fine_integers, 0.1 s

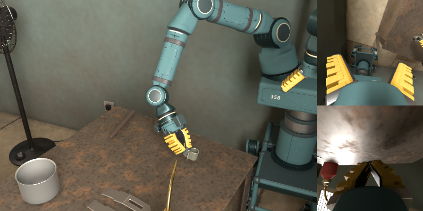R 568 -366 56, 35 61 -71, -92 37 -14, 0. L 517 -27 303, 0 0 -100, 0 -100 0, 87. Camera 1405 -89 750, -79 -34 -51, -39 92 -2
56833,-36557,5640,-14012,19432,4026,0,51670,-2747,30280,31415,0,1,8696

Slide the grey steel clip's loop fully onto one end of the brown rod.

56652,-40150,6340,-17652,18224,2401,0,51651,-2734,30290,31414,2,3,8702
